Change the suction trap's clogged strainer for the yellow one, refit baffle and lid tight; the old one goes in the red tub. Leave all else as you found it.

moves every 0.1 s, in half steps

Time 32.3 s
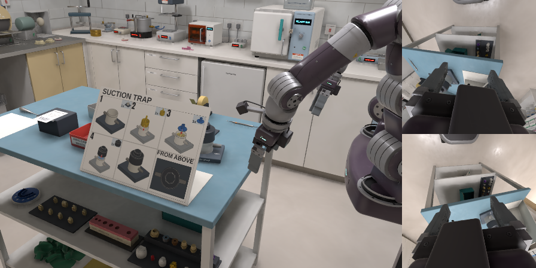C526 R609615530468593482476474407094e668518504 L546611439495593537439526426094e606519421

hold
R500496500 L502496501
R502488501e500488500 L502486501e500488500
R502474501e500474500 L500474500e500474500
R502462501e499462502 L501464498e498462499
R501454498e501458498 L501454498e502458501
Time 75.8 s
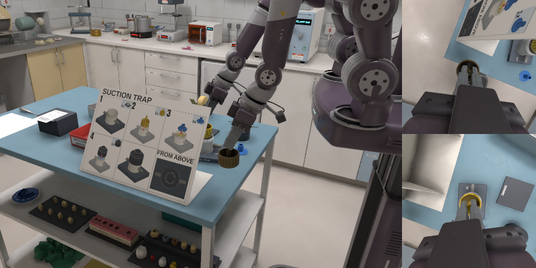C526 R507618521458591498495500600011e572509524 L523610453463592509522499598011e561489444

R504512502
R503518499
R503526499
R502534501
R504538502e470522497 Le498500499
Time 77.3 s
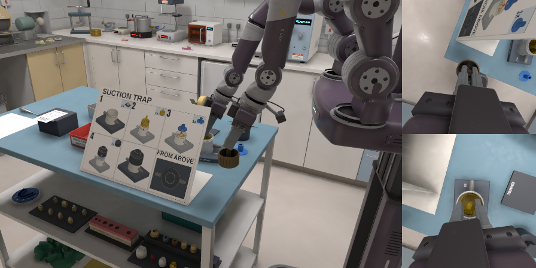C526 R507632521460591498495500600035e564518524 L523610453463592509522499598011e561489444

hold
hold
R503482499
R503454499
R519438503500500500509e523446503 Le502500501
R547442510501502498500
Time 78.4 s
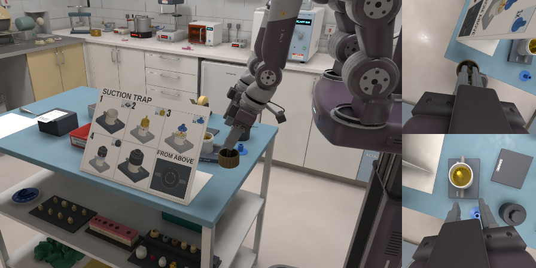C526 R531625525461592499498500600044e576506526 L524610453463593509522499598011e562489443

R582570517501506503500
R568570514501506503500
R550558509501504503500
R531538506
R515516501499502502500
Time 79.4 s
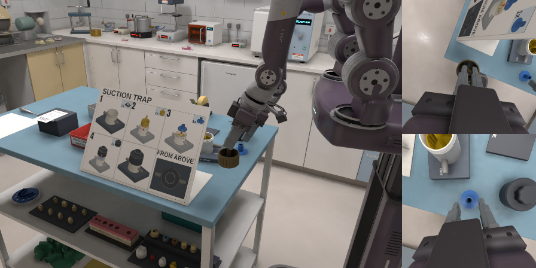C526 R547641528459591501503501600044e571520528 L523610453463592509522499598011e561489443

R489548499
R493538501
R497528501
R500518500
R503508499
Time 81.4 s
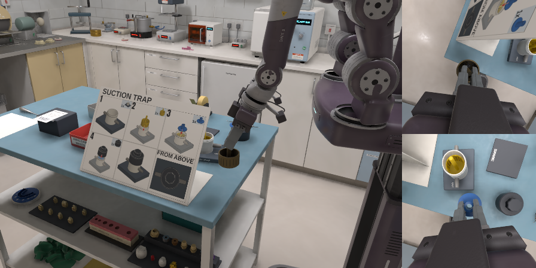C526 R537622527458591500500500600020e579504527 L524610453463592509522499598011e561489443

R404442480500494500500
R394464477500494500500
R393476476500494500500
R407484479e471524491 Le498500499
R427486483499496502500
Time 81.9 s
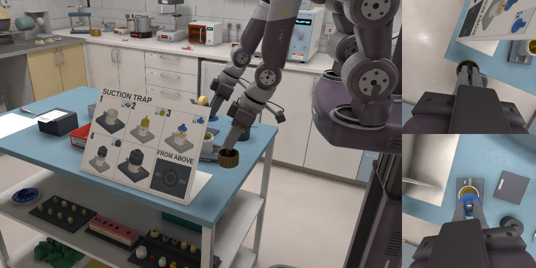C526 R513615522460592498496500600020e574504525 L523610453463592509522499598011e561489444

R462490491
hold
R503498499
hold
R502504501
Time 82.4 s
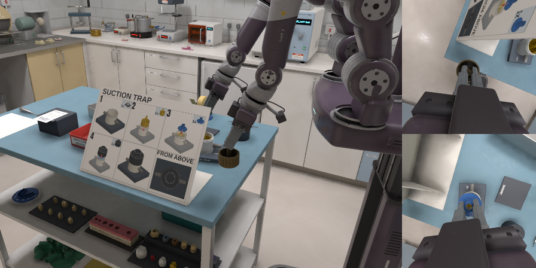C526 R508614521459591498495500600020e572505524 L524610453463592509522499598011e561489443

R503522499
R504538500
R504542500
R506538501e479522497
R504528500e479514497 Le496500503
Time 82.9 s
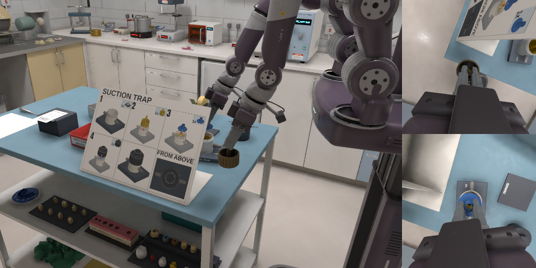C526 R508624521459591498495500600020e568511524 L523610453463593509522499598011e561489444

R503520499e480512498
R503518499e488514501
R503512499e493510501
R504508500
hold
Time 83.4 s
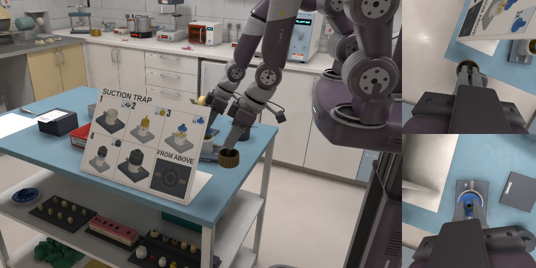C526 R508628521459591498495500600020e565514524 L523610453463592509522499598011e561489444

hold
hold
R500512500
R500524500
R502530501
R503528499
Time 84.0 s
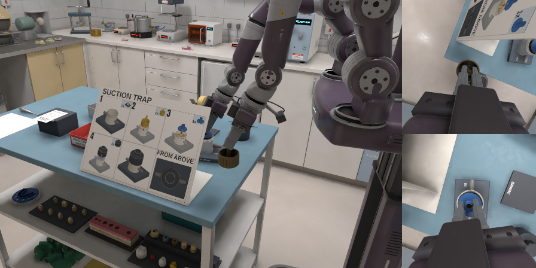C526 R508632521459591498495500600020e563517524 L523610453463592509522499598011e561489444

R503524499
R503516499
R504508502
hold
R503500499
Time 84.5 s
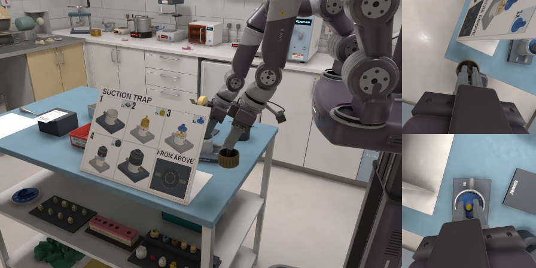C526 R508636521459591498495500600020e562521524 L523610453463592509522499598011e561489444

hold
hold
R503500499500500500513
hold
hold
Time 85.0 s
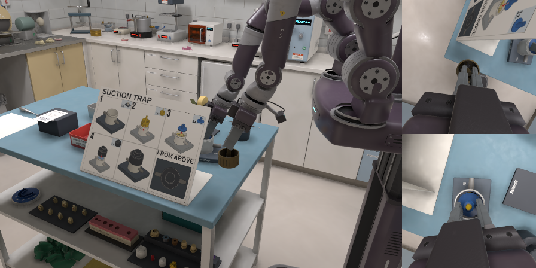C526 R508636521459591498495500600033e562521524 L523610453463592509522499598011e561489444

hold
R502492501
R502468501
R505440503502498501540
R518428517508488498540
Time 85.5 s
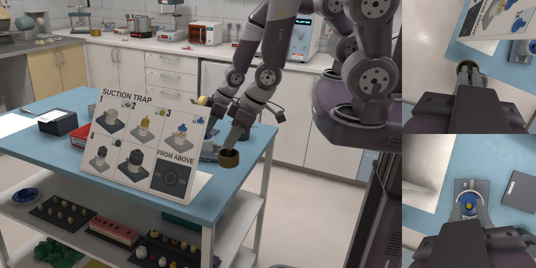C526 R508630521459591498494500600035e564516524 L523610453463593509522499598011e561489444

R535432537515476492540e547446519 Le498500499
R556462560523460487528e546464529
R572494578527448483500e539486537 Le500500500
R579514586526444478500e526496544
R578518588522442476500e518502546 Le498500499
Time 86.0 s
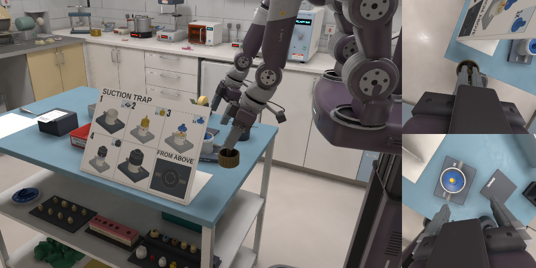C526 R522623536469595502458484589094e575508531 L523610453463592509522499598011e561489444

R581526585520440472500
R580532582516440470500
R577538576510442469500
R571540570505444471500
R559536555500456475500
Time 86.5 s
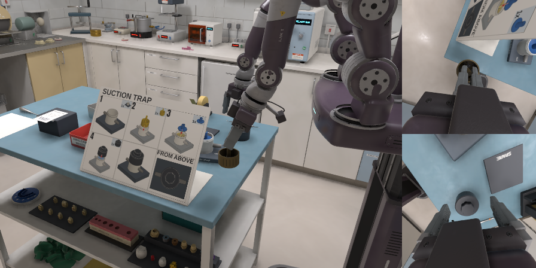C526 R541631555492600502416492554094e575511544 L523610453463592509522499598011e561489444

R543526539498468483500
R524512522499482490500
hold
hold
R501500498
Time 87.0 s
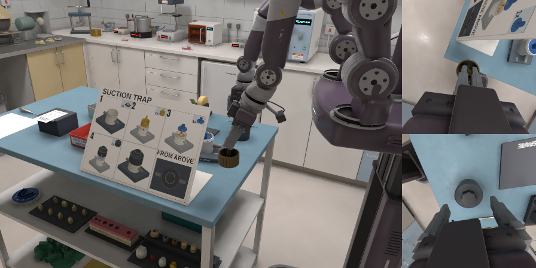C526 R547635561500600499409501540094e574514549 L523610453463592509522499598011e561489444

R501504498
R503522499502500501500
R504544500
R505560498
R503564499
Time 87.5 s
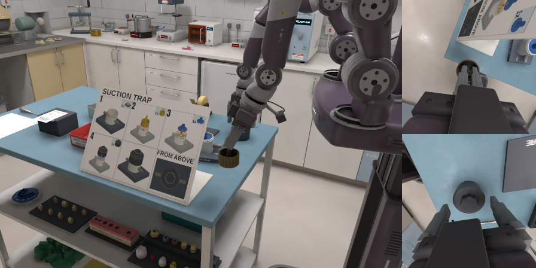C526 R547643561500600500409500540094e571521550 L523610453463592509522499598011e561489444

R503558499
R503546499
R503530499
R501518498
hold
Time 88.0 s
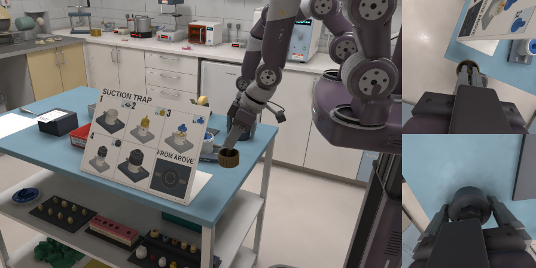C526 R547654561500600500409500540094e568531552 L523610453463592509522499598011e561489444

R500500500
hold
R503498499500500500460
R503498499500500500460
R503498499500500500460
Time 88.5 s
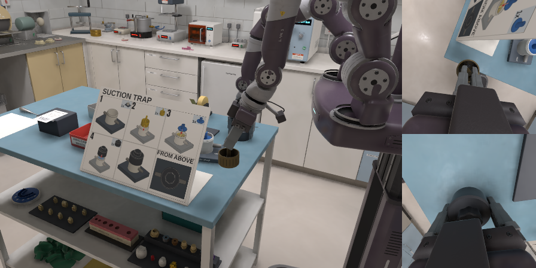C526 R547655561500600500409500540083e567531552 L523610453463592509522499598011e561489444

R500498500500500500490
R500498500500500500490
R503498499500500500490
hold
hold
hold
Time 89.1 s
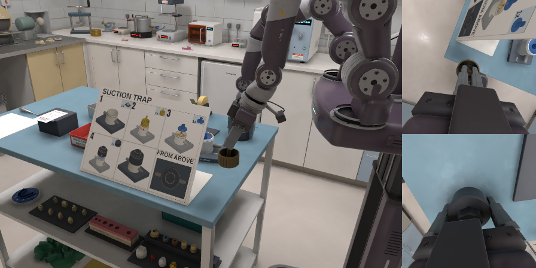C526 R547655561500600500409500540083e568531552 L523610453463592509522499598011e561489444

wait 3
R500468500500486500500
R501434498500470500500
R501406498500458500500
R502398496500452500500
R494400490500446500500
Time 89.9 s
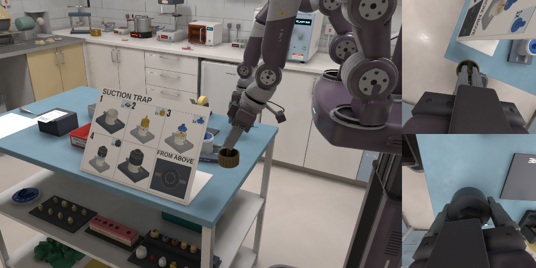C526 R547638561499600501401499514083e573516549 L523610453463593509522500598011e561489444

R484412480499440497500
R471434466499436497500
R460456456498436499500
R452478446500436500500
R446490441500436500500
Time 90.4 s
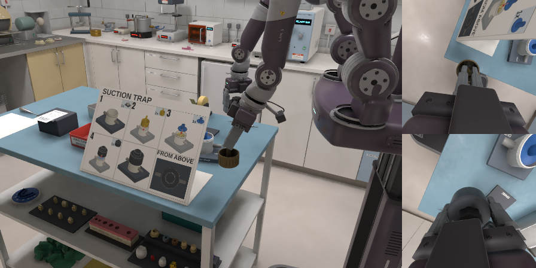C526 R539623552500600500408500460083e575507541 L523610453463592509522500598011e561489444

R440496435500438500500
R439500433497438501500
R436502429499436502500
R436502429499436502500
R433502427499436502500
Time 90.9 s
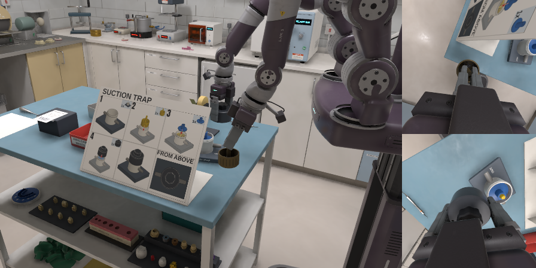C526 R522624535501600501445501417083e566512531 L523610453463592509522500598011e561489444

R433502430499438502500
R441502436499446502500
R452502449499458502500
R473500470499476502500
R492498489499490502500
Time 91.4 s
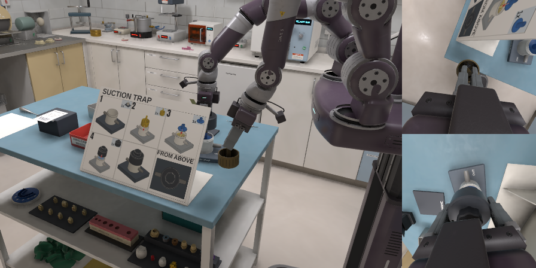C526 R509625521500600501482501402083e559520523 L523610452463592509522499598011e561489444

hold
hold
R502518501
R500538500
R500546500
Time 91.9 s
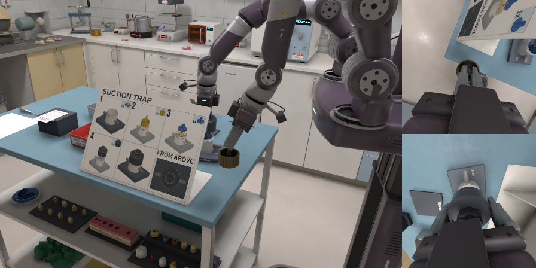C526 R508628520500600500484500401083e558522523 L524610453463592509522499598011e561489444

R500540500
R502530501
R502520501499506502500
R504508500499530502500
R504502500498560499500
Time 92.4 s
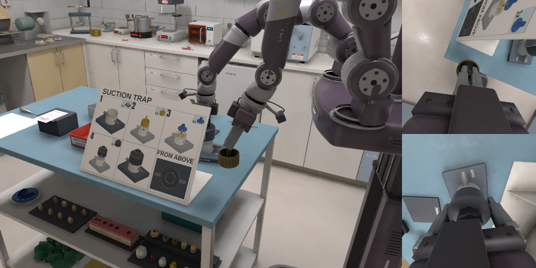C526 R508636521499600500476500403083e556528523 L523610453463592509522499598011e561489444

R504502500498588499500
R504502500498606499500
R503502499498614499500
R503502499498614499500
R503502499499616502500
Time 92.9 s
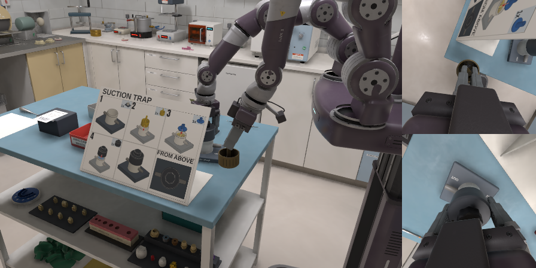C526 R508636521500600500408500460083e556528523 L524610453463592509522499598011e561489444

R503502499499616502500
R503502499499616502500
R503502499499616502500
R503502499499616502500
R503502499499616502500
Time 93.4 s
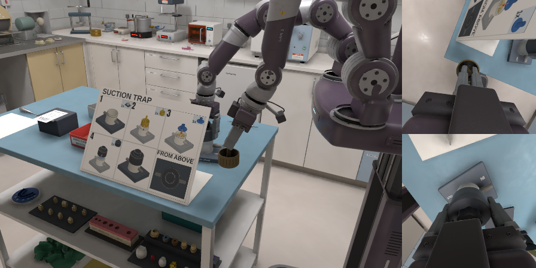C526 R508636521501600501419500559083e556528523 L523610453463592509522499598011e561489444

R503502499499616502500
R503502499499614502500
R503502499499616502500
R503502499500616500500
R503502499500616500500
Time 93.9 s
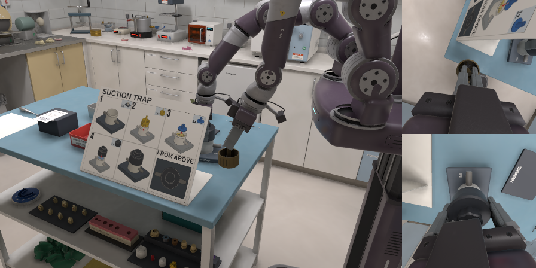C526 R508636521500600500510500599083e555528523 L523610453463592509522499598011e561489444

R503502499500614500500
R503502499499616502500
R503502499499616502500
R503502499497614501500
R503502499497616501500
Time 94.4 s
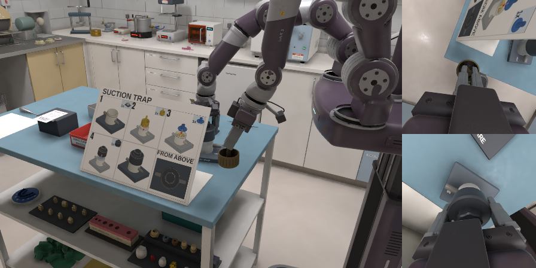C526 R508636521500600501591499542083e555528523 L523610453463592509522499598011e561489444

R503502499497616501500
R503502499499616502500
R503502499499616502500
R503502499499616502500
R503502499499616502500
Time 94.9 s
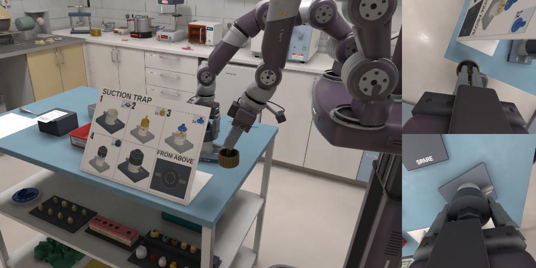C526 R508637521501600500582499443083e555528523 L523610453463592509522499598011e561489444

R503502499499612502500
R503500499499592502500
R503500499500564500500
R503500499500534500500
hold
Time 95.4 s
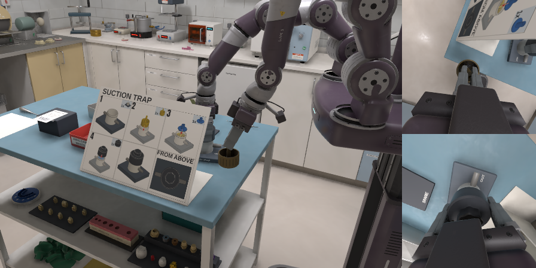C526 R508637521500600499526499404083e555528523 L523610453463592509522499598011e561489444

hold
R503500499500500500511
hold
hold
hold
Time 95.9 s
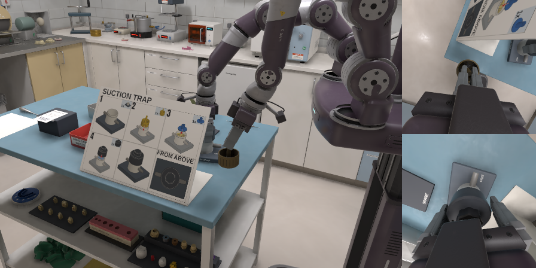C526 R508637520500600499526499403094e555528523 L523610453463592509522499598011e561489444

R504498502502496501500
R504498502502472501500
R502498501500446500500
R502498501500420500500
R502498501500404500500
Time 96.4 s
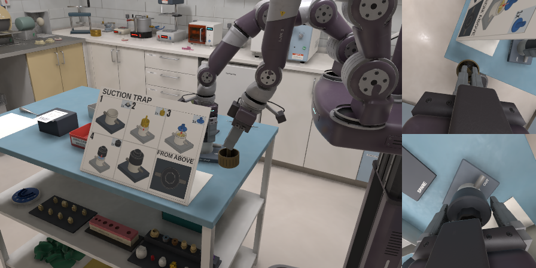C526 R508637521500600500558500418094e555528523 L523610453463592509522499598011e561489444

R503498499500398500500
R503498499500398500500
R503498499500398500500
R502498501500396500500
R502498501500396500500
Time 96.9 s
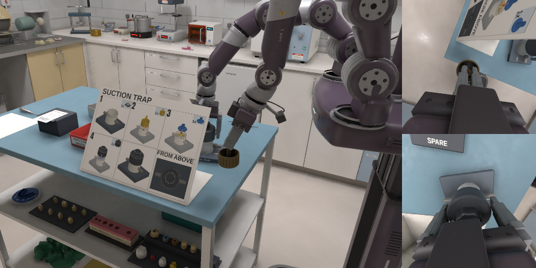C526 R508637520500600500600500497094e555528523 L523610453463592509522499598011e561489444

R502498501500396500500
R502498501500396500500e504506500 Le498500499
R504498502502396501500
R502498501502396501500
R503498499500396500500
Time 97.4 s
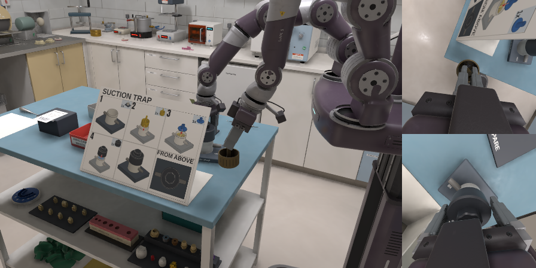C526 R508637521500600500568500573094e556528523 L523610453463593509522499598011e561489444

R503498499501396498500
R502498501500396500500
R502498501500398500500
R502498501502396501500
R503498499502396501500
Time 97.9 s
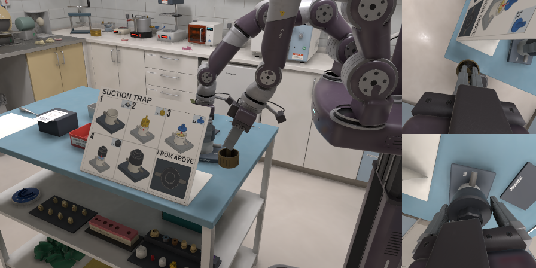C526 R508637520500600500471500596094e556528523 L523610453463592509522499598011e561489444

R503498499500400500500
R502498501500420500500
R502498501502444501500
R502498501502470501500
hold
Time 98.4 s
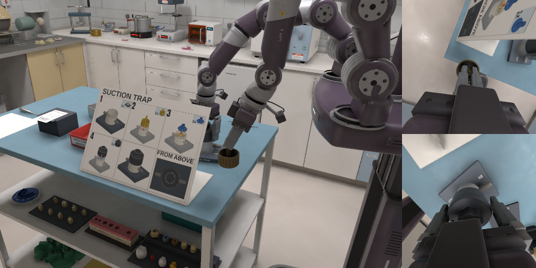C526 R508637520500600500421500562094e556528523 L523610453463592509522499598011e561489444

hold
R502498501500500500460
R502498501500500500460
R504498500500500500460
R504498500500502500490
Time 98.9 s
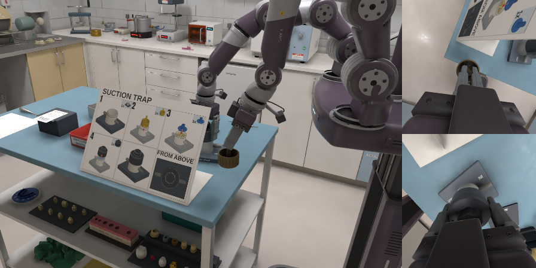C526 R508637521500600500420500560082e556528523 L523610453463593509522499598011e561489444

R504498500500506500490
R504498500500528500490
R504498500500554500500
R504500500498580499500
R504500500498596499500
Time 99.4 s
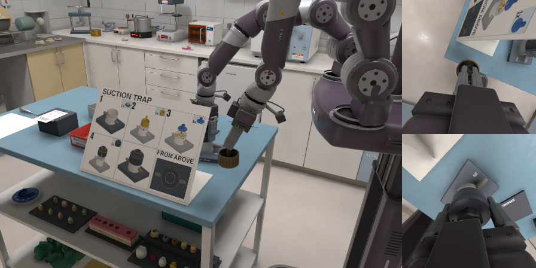C526 R508637521500600501439499579082e556528523 L523610453463593509522499598011e561489444

R504500500497602501500
R504500500497604501500
R504500500497604501500
R504500500497604501500
R503500499497606501500
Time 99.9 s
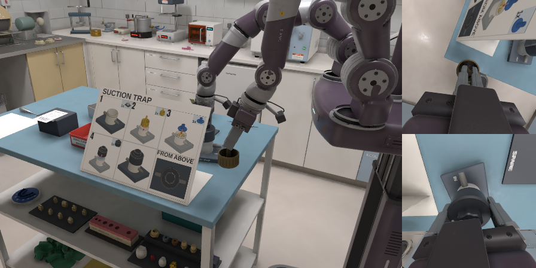C526 R508637521501600501535499594082e555528523 L523610452463593509522499598011e561489444

R504500497497604501500
R504500497499604502500
R504500497499604502500
R504500497499604502500
R503500499499604502500
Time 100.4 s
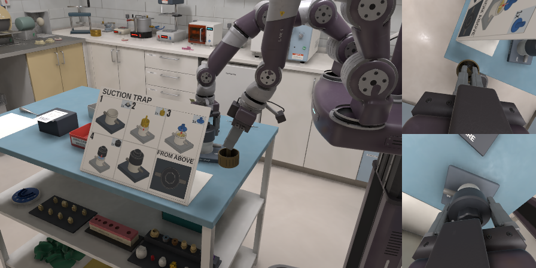C526 R508637521501600501596499526082e555529523 L523610453463593509522499598011e561489444

R503500499498604504500
R503500499498604504500
R503500499498604504500
R503500499499604502500
R503500499501604503500
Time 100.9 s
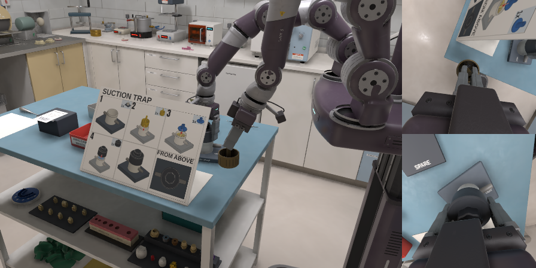C526 R508637521501600500584499445082e555529523 L523610453463593509522499598011e561489444

R503500499501600503500
R503498499501580503500
R503498499501556503500
R503498499501530503500
hold
